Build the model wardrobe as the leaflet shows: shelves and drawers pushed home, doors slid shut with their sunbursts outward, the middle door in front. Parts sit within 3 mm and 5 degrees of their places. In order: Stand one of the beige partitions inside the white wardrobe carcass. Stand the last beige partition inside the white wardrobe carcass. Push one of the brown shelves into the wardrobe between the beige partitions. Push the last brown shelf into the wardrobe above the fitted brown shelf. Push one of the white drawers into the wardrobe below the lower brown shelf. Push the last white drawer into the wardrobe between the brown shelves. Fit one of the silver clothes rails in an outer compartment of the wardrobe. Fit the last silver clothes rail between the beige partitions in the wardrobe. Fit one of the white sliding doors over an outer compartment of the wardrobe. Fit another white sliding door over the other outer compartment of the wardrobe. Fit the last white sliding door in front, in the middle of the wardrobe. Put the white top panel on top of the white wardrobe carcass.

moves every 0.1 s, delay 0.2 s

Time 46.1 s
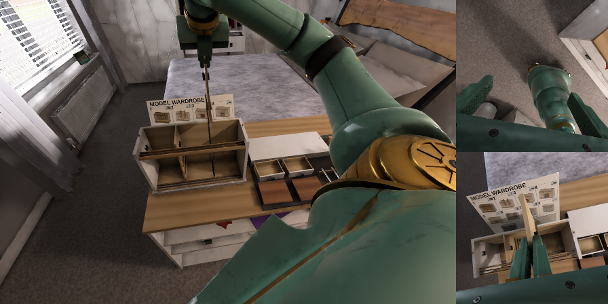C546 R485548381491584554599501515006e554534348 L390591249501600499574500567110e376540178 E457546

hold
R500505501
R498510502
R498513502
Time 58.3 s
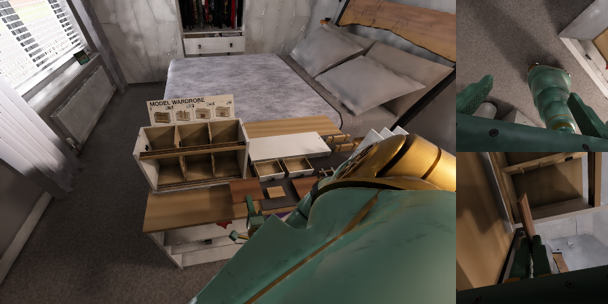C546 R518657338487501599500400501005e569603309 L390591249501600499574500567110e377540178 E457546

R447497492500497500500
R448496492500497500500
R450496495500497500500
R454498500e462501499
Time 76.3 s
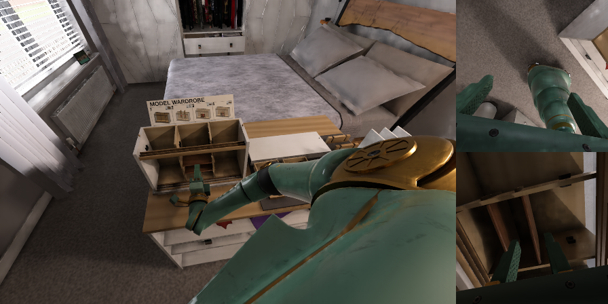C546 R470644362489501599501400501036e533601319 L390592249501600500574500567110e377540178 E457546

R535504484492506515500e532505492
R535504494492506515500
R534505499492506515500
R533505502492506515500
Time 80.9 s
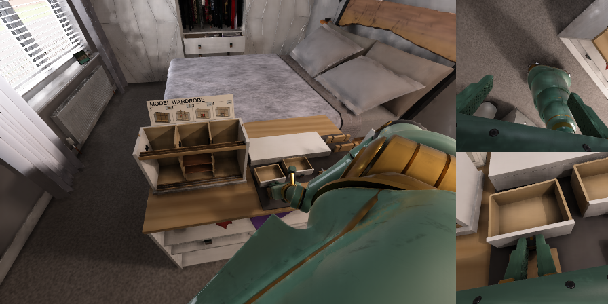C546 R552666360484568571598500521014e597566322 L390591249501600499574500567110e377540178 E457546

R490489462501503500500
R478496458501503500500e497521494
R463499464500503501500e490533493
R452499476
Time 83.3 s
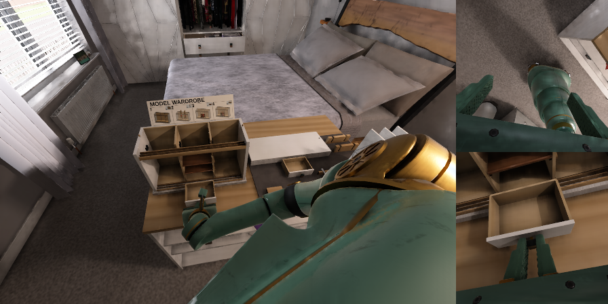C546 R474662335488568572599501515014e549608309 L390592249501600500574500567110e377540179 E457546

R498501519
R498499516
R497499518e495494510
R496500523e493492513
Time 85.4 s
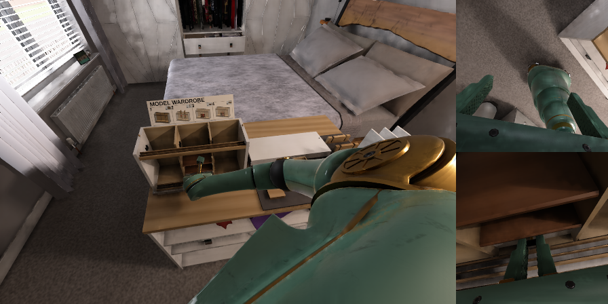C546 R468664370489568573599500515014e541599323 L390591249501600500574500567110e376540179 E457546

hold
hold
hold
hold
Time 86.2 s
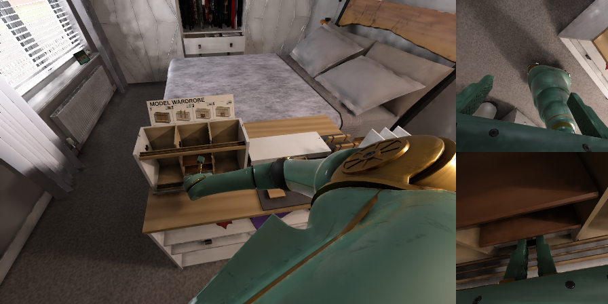C546 R468664370489568572599501515014e541599322 L390591249501600500574500567110e377540178 E457546

R499499506
R500499504
hold
R500500500
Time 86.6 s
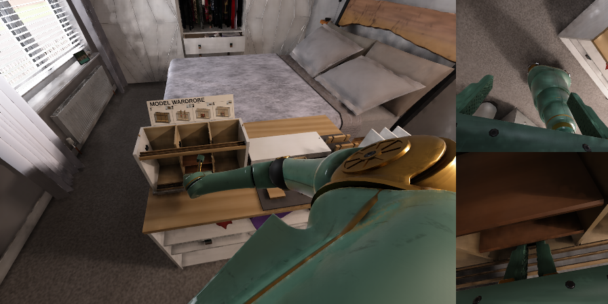C546 R468664372489568572599500515014e541598323 L390591249501600500574500567110e377540178 E457546

hold
hold
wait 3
R501499500500500500517
hold
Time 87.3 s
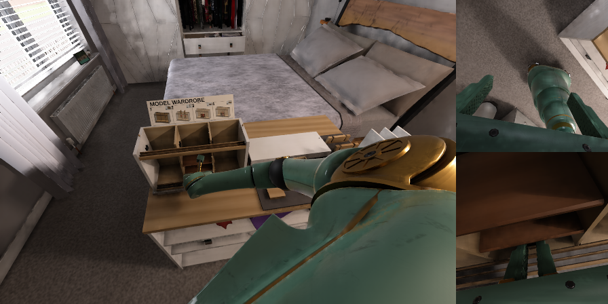C546 R468664372489568572599501515014e541598323 L390591249501600500574500567110e377540178 E457546

hold
hold
R501500493
R502500482
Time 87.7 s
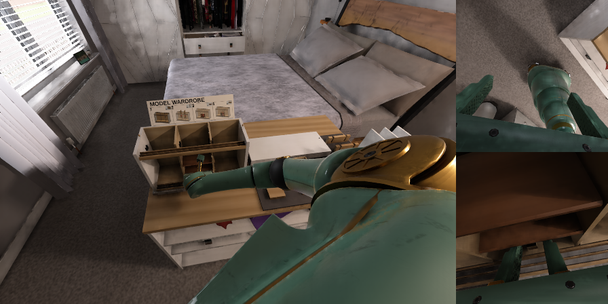C546 R468663372489568572599500515031e541598323 L390591249501600500574500567110e377540178 E457546

R506500469501500500506
R509500460
R518500457e520510486
R529499459e529507488
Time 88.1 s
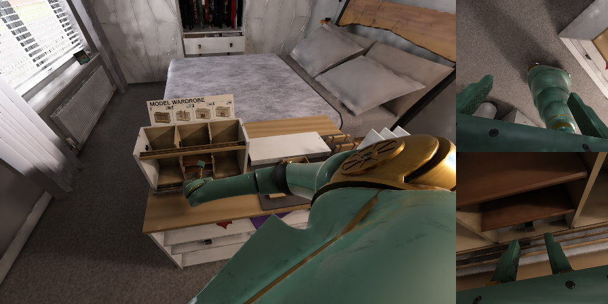C546 R470663362488568573599500515037e543601320 L390592249501600499574500567110e377540178 E457546

R540498469e538501492
R550498483e545492498
R555497496e548483504
R557497505e547476508
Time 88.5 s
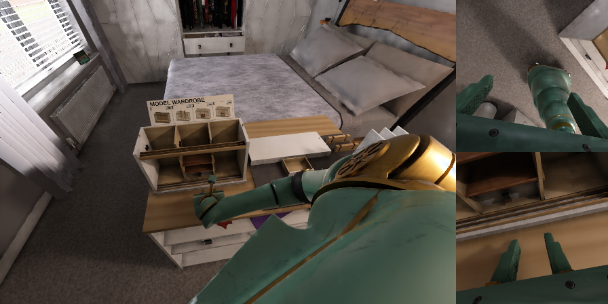C546 R483663347488568573599501515037e555603315 L390591249501600500574500567110e377540178 E457546

R557498509e545471510
R556497510
R557497510
R556497510
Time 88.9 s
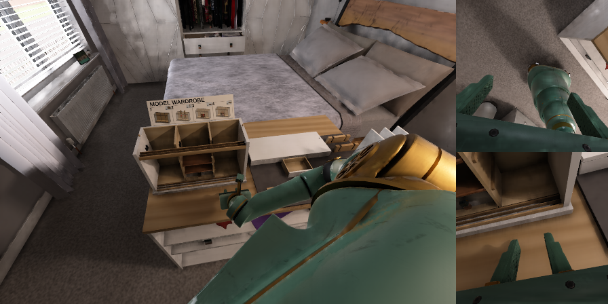C546 R507662349488568573599501515037e575594318 L390592249501600500574500567110e377540178 E457546

R556497510
R555496510
R555496510
R556496510
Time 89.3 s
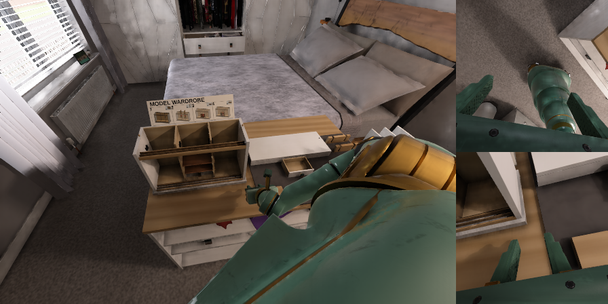C546 R530660353488568573599501515037e590579320 L390591249501600500574500567110e377540178 E457546

R556497509
R556497509
R556496509
R556496510
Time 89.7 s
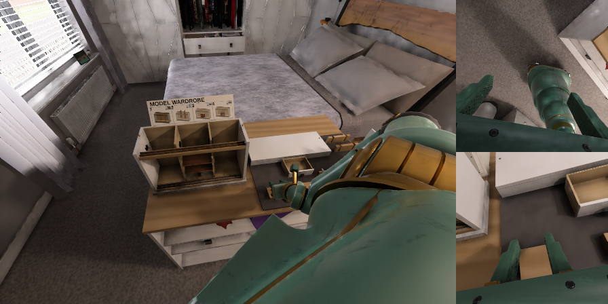C546 R554659356488568573599501516037e598562322 L390591249501600500574500567110e377540178 E457546

R546497508
R528499506
R515501503e503498498
R510502502e507500494
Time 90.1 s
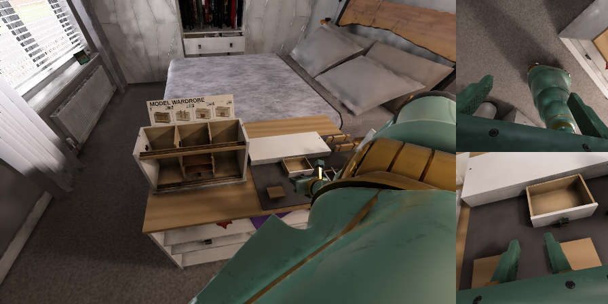C546 R575658360488568573599501516037e600551323 L390591249501600500574500567110e376540178 E457546

R511501502e508501492
R513501503e508499492
R513500503e508500491
R511500503e507500492
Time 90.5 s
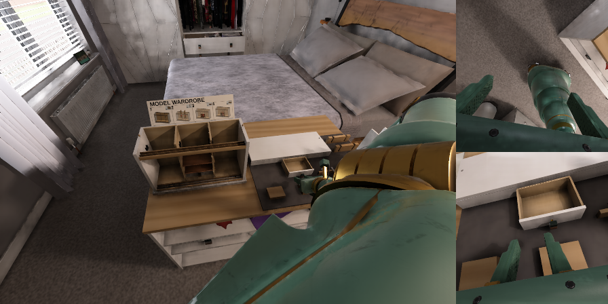C546 R579659361488568573599500516037e602551321 L390592249501600500574500567110e377540178 E457546

R511500503e507499492
R511503505e507504490
R513512511e511516480
R511520514
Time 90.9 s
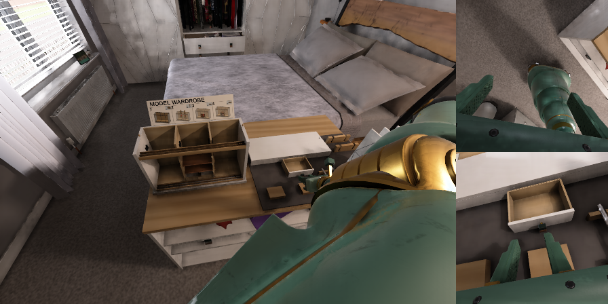C546 R584659362488568573599500516037e605551318 L390591249501600500574500567110e377540178 E457546

R506515508
hold
R500500500
hold
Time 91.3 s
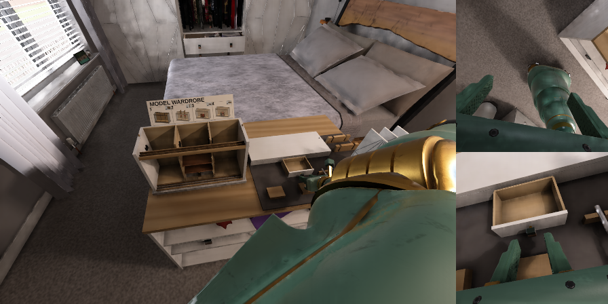C546 R588665367488567573599500516037e608559310 L390591249501600500574500567110e376540178 E457546

hold
R500503504
R499506507
R498508509
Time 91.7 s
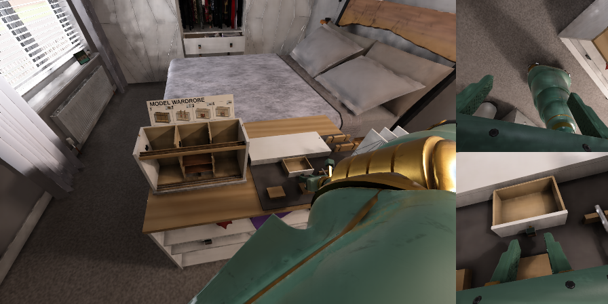C546 R588665367488568573599500516037e609559310 L390591249501600500574500567110e376540178 E457546

R498508509
R499508509
R499507507
R499504504499500500500
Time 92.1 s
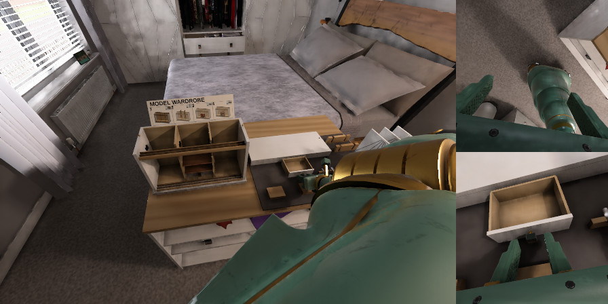C546 R587668371488567573599500515037e608563308 L390591249501600500574500567110e377540178 E457546

hold
hold
R500500499500500500464
hold
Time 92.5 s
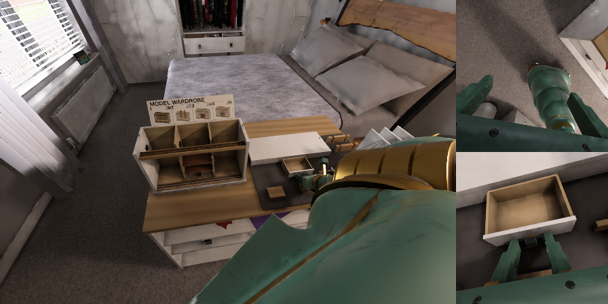C546 R587670373488568572599500515037e607566308 L390591249501600500574500567110e377540178 E457546

hold
hold
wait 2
R501489499e504491499
R501478497e508479499
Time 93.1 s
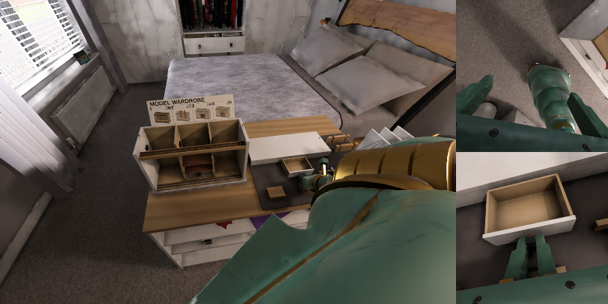C546 R587670372488568572599500515014e607566307 L390591249501600500574500567110e377540178 E457546

R501474489e509475499
R499477481500500500500e515483481
R499483479e523506444
R502487481e521519428
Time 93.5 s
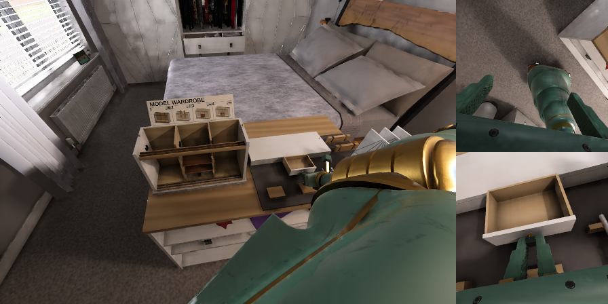C546 R587663370488568572599501515014e610559307 L390592249501600499574500567110e377540178 E457546

R503489481e512518438
R501490481e505514451
R500491481e501514454
R491489475e498514449
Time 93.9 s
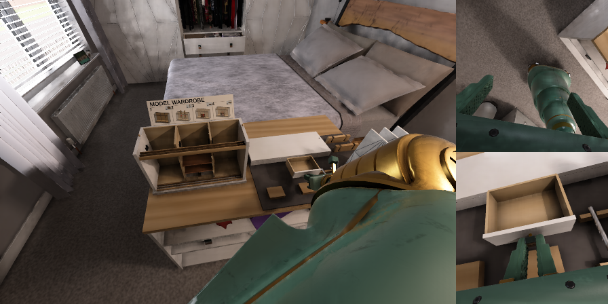C546 R588657362489569572599500515014e617562285 L390591249501600500574500567110e376540179 E457546

R479486466e493515444
R466487467501500500500e491514454
R455492475
R449497483
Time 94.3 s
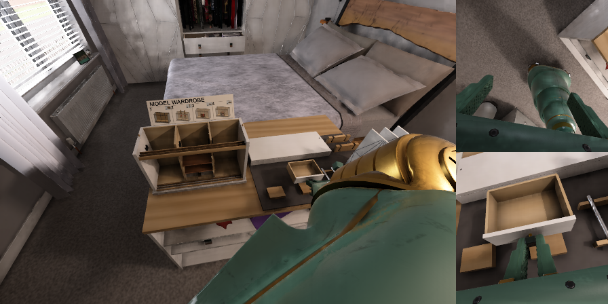C546 R584652351489569572599500515014e616567263 L390591249501600499574500567110e376540178 E457546

R446499489
R446499491
R445499491e480533501
R446499491e476534501
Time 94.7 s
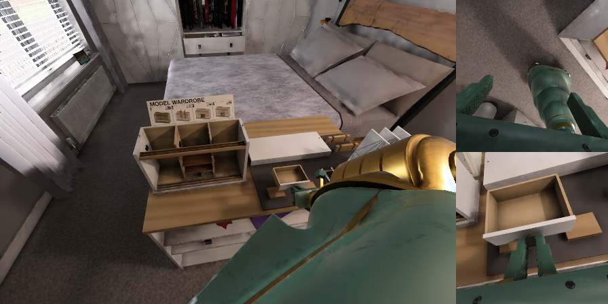C546 R563651343489568573599500515014e611577256 L390592249501600499574500567110e377540178 E457546

R445500491e471536499
R446500491e466536498
R445499491e461535497
R445499492e458533496
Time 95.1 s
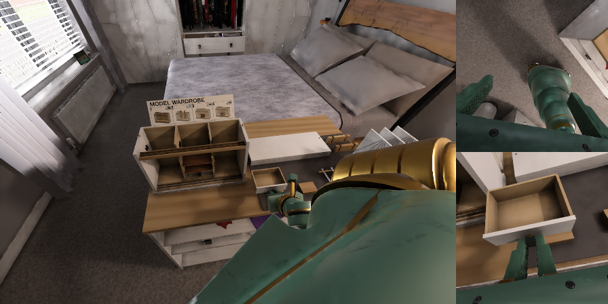C546 R540650339489568573599500515014e600592256 L390592249501600499574500567110e377540178 E457546

R446499492e456530496
R446499491e454526496
R446499491e453521497
R446499491e452518498
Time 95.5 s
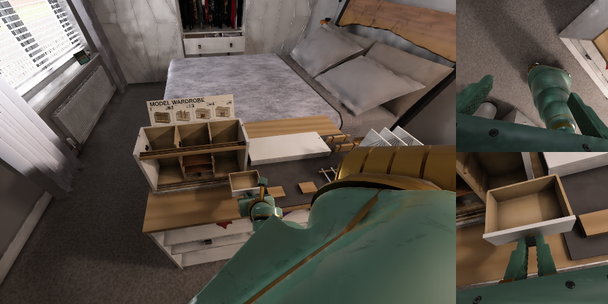C546 R517650336489568573599500515014e582606254 L390592249501600499574500567110e377540178 E457546

R447500491
R448500494
R449500497e456509508
R459500504e469507519
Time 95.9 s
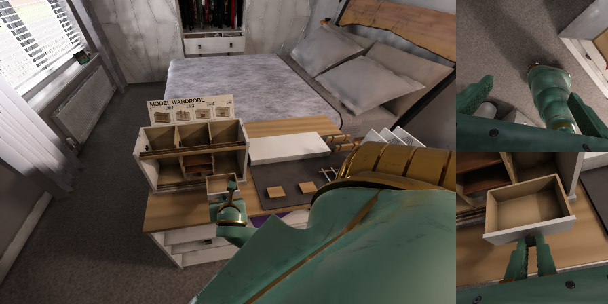C546 R494650332490568573599500514014e561614253 L390592249501600499574500567110e377540178 E457546

R471501512e478505523
R482502519e484504521
R489502522e488503519
R494501516
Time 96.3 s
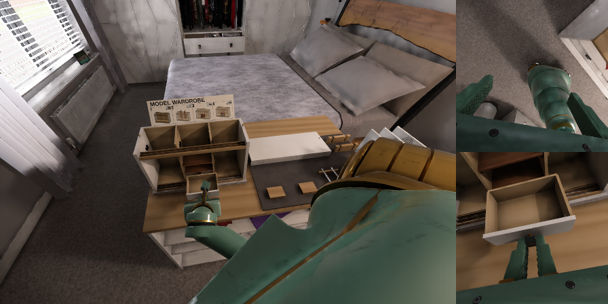C546 R476651334490568573599500514014e546618260 L390592249501600500574500567110e377540178 E457546

R498500507
hold
hold
R500500507
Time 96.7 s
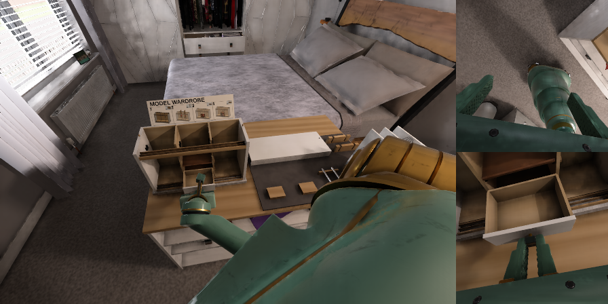C546 R473652341489568572599500515014e542618265 L390591249501600500574500567110e377540178 E457546

R498501514500499500500
R498501515
R498500514
R497499520
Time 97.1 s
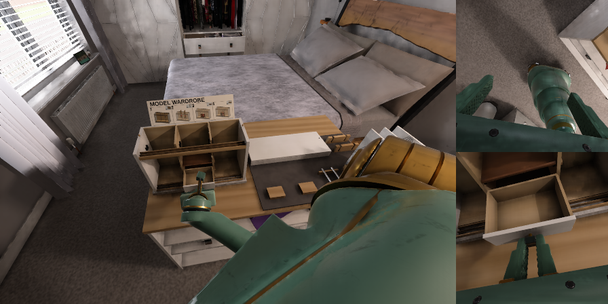C546 R473652344489568572599500515014e541618268 L390591249501600500574500567110e377540178 E457546

R496500527
R495501531
R495500533
R496499530e494496526
